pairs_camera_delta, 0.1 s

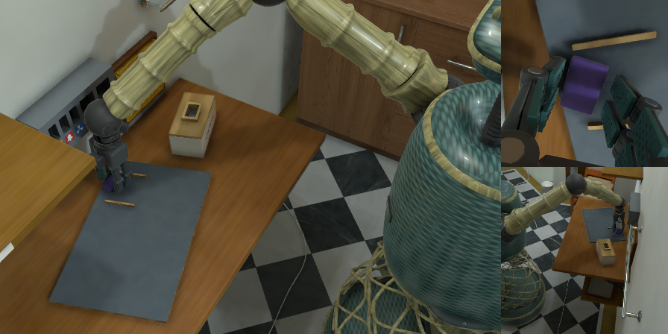R -359 26 1424, -10 60 79, 79 53 -30, 50. Camera 1142, 0 -65 -76

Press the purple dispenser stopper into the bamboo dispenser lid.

position x=-2 y=+2 z=+4 rotation rx=+0.0 ry=-0.1 rz=+0.1
